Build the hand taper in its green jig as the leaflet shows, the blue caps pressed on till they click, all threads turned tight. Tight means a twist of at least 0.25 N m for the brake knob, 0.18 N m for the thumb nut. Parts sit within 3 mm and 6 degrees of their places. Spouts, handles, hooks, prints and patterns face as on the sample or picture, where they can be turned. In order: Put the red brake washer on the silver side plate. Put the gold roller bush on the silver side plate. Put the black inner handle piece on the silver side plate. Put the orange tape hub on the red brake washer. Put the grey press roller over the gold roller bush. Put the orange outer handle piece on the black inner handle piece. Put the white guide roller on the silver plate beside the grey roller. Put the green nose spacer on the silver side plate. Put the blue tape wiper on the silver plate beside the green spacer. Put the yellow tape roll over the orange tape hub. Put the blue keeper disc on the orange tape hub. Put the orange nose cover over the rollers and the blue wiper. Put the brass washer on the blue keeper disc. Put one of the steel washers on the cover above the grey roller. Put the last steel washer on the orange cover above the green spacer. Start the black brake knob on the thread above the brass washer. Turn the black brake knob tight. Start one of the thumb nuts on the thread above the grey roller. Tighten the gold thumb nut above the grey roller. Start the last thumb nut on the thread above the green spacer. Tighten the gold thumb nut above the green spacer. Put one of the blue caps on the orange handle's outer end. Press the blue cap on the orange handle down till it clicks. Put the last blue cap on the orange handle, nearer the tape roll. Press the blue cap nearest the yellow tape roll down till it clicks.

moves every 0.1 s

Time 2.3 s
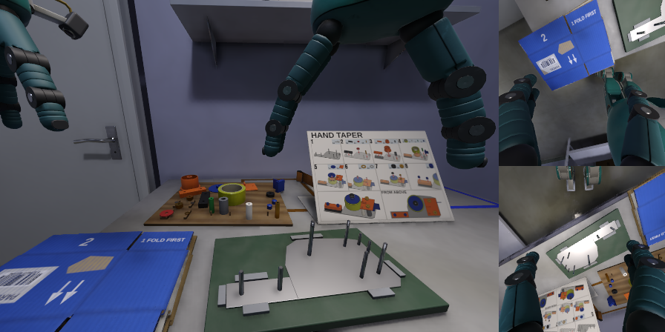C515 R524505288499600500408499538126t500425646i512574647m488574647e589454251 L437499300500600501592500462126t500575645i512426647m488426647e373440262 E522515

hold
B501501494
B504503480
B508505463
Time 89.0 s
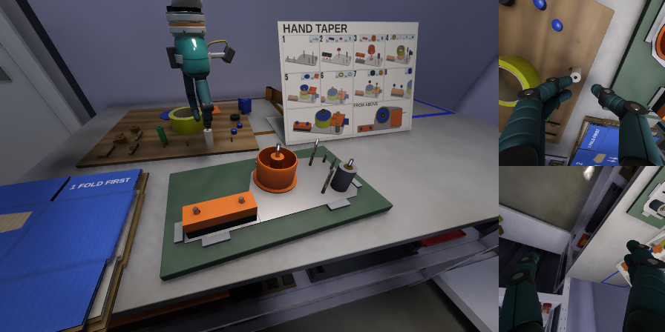C540 R585494251525594523433500574126t500425646i512574647m488574647e622439184 L475540341500600500546500411028t500523645i512478647m488477647e408473311 E528540

L499506504
L500502501
hold
hold
hold
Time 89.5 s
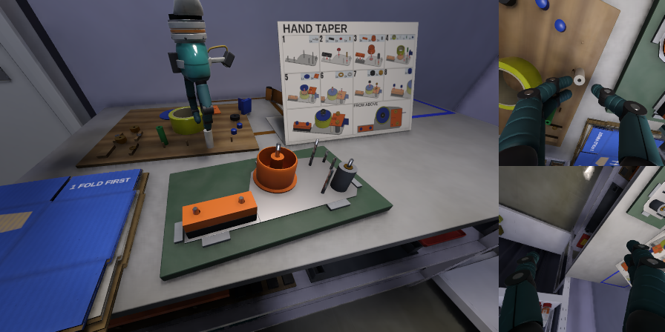C540 R585494251525594523433500574126t500425646i512574647m488574647e622439184 L475542342499600501546501411028t500523645i512478647m488477647e408473311 E528540

L502504502500499500500
L503509503
L502516502
L500518501
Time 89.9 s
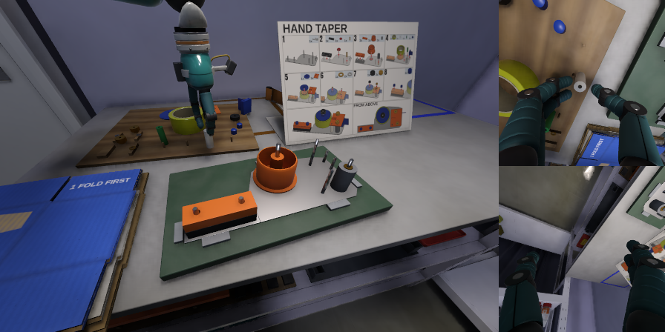C540 R585494251525594523433500574126t500425646i512574647m488574647e622439184 L476545343499600500547501412028t500523645i512478647m488477647e410475311 E528540

L500516501
L500510500
L500505500
hold
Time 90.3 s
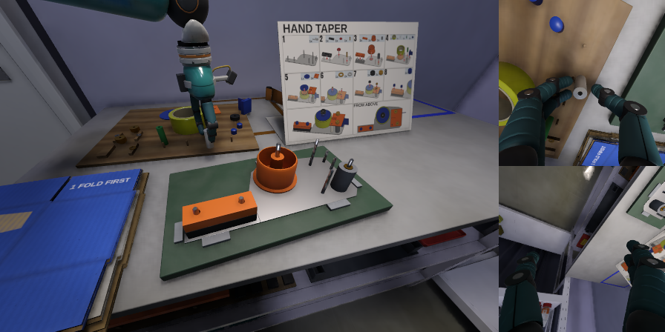C540 R585494251525594523433500574126t500425646i512574647m488574647e622439184 L476550343499600501547501412028t500523645i512478647m488477647e410478311 E528540

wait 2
Lt500495500i500506500m500506500
hold
Lt500495500i500506500m500506500
Lt500495500i500506500m500506500
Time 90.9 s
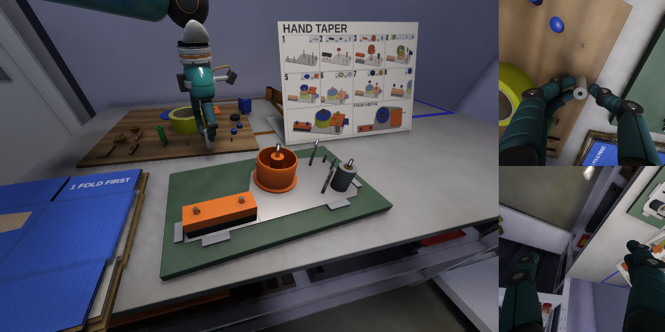C540 R585494251525594523433500574126t500425646i512574647m488574647e622439184 L476550343499600501547501412018t500518645i512484647m488483647e410478311 E528540

Lt500495500i500506500m500506500
Lt500495500i500506500m500506500
Lt500500499i500506499m500501499
Lt500496498i500503498m500504498
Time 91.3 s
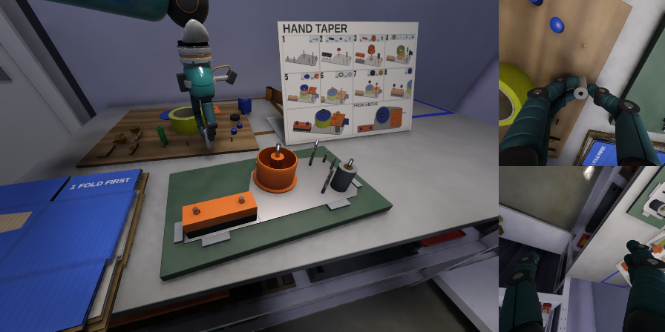C540 R585494251525594523433500574126t500425646i512574647m488574647e622439184 L476550343499600501547501412011t500516646i512488648m488486648e410478311 E528540

Lt500493497i500503498m500506497
Lt500494498i500501499m500504499
L500498500
L500493499i500502499
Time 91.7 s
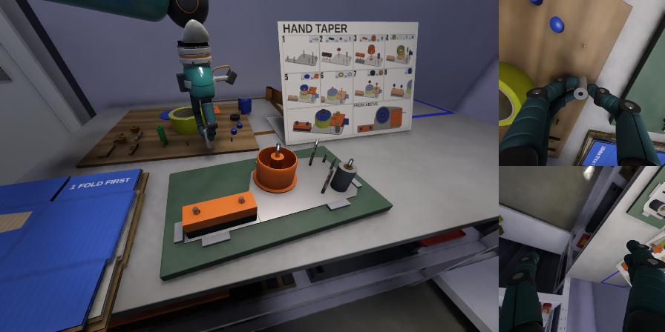C540 R585494251525594523433500574126t500425646i512574647m488574647e622439184 L476550343499600501547501412011t500515645i512488647m488486647e410478311 E528540

L500485500
L500477500
L500470500
L500466500
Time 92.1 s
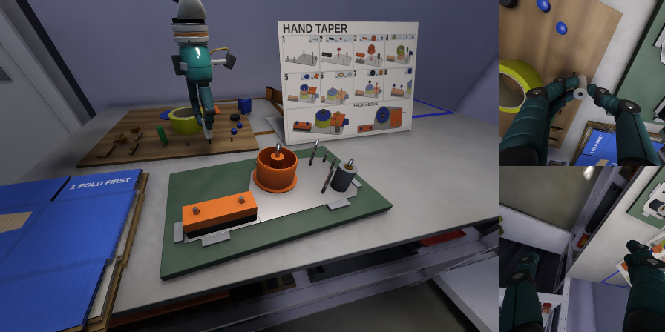C540 R585494251525594523433500574126t500425646i512574647m488574647e622439184 L476541343500600501547501412011t500515645i512488647m488486647e409473311 E528540

L507468495
L520472485
L532478477
L540482471
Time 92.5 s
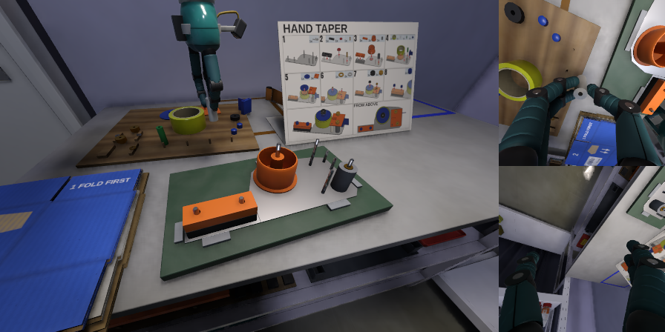C540 R585494251525594523433500574126t500425646i512574647m488574647e622439184 L484528338500600501547501412011t500515645i512488647m488486647e413469313 E528540

L544485467
L546487466
L547487466
L547487466
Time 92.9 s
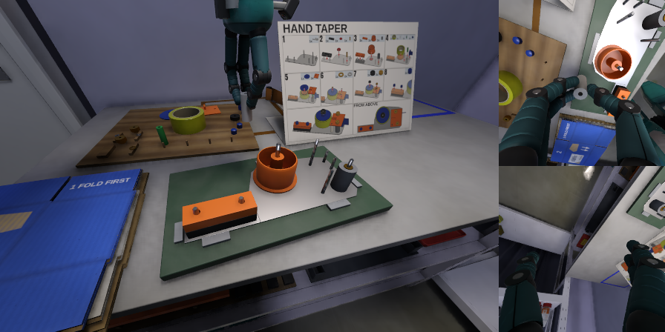C540 R585494251525594523433500574126t500425646i512574647m488574647e622439184 L501523325500600501547501412011t500515645i512488647m488486647e430469317 E528540

L548487466
L548487466
L546488466
L544490467
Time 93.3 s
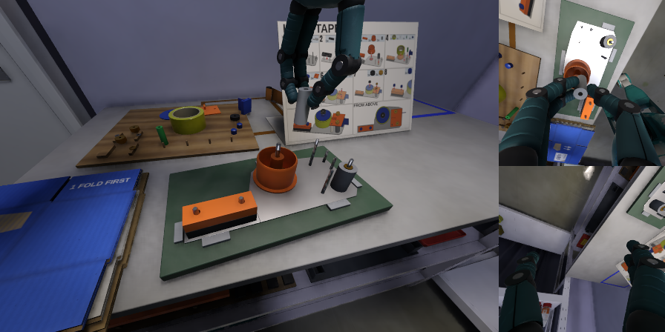C540 R585494251525594523433500574126t500425646i512574647m488574647e622439184 L525517308500600501547501412011t500515645i512488647m488486647e451468317 E528540

L537500473
L526513482
L514525491
L505531497
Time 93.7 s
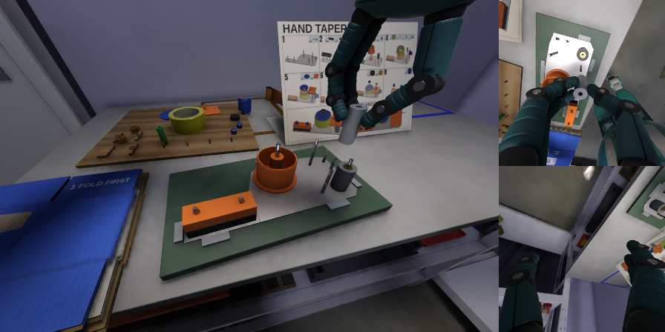C540 R585494251525594523433500574126t500425646i512574647m488574647e622439184 L537521300499600500547501412011t500515645i512488647m488486647e464470314 E528540

L500528499
L499520500
L500511500
L500505500
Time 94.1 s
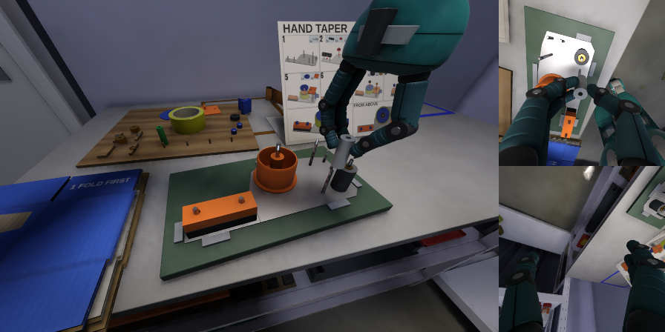C540 R585494251525594523433500574126t500425646i512574647m488574647e622439184 L537530300500600500547500412011t500515645i512488647m488486647e464475313 E528540

hold
hold
hold
L500501501500501501500
L499503502500501502500
